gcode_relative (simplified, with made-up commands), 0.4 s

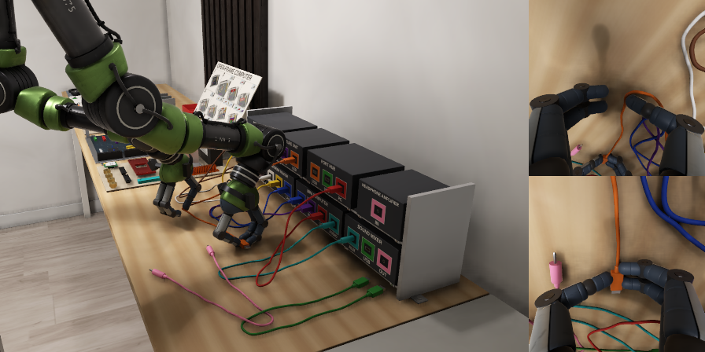R 465 -101 779, 1 -5 -100, 97 24 0, 8, tips 0 -13 127, 12 11 129, -12 12 130. L 377 77 801, 2 -3 -100, 87 49 0, 22, tips 0 20 130, 12 -18 131, -12 -19 131. Base. Camera 114 -978 1305, 39 85 -36, 91 -42 0

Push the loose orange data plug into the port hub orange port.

T1 G91 G1 X0.0 Y0.0 Z0.0 A0.0 B0.0 C0.0 S0.0
T2 G91 G1 X1.3 Y0.3 Z0.6 A0.0 B0.0 C0.0 S31.3
T2 M100 (thumb) 0.0 3.7 0.0
T2 M100 (index) 0.0 -4.2 0.1
T2 M100 (middle) 0.0 -3.0 0.0
